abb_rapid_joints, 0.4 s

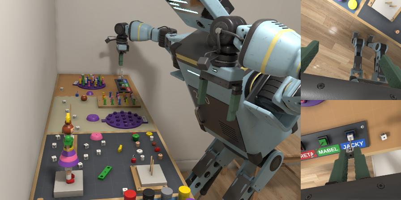R joints 110 115 -82 58 95 -91 -40, 99 -839 120, 0 0 -100, -30 -95 0, 13. L joints 156 60 -88 132 126 -102 76, 321 244 280, 0 0 -100, 0 -100 0, 110. Torso joints 366. Base. Camera 876 809 576, -49 -80 -35, -86 50 8
T_ROB_R: MoveAbsJ [109.6,115.5,-82.5,58.1,94.7,-90.8,-39.6], vmax, fine, tool0;
T_ROB_R: g_MoveTo 12.9;
T_ROB_L: MoveAbsJ [155.9,60.5,-88.0,132.2,126.0,-101.7,76.0], vmax, fine, tool0;
T_ROB_L: g_MoveTo 110.0;
Set_torso [365.6];
Set_base [0.0,0.0,0.0];

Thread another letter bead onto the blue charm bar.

T_ROB_R: MoveAbsJ [110.6,115.5,-85.3,58.4,95.3,-88.9,-39.5], vmax, fine, tool0;
T_ROB_R: g_MoveTo 6.9;
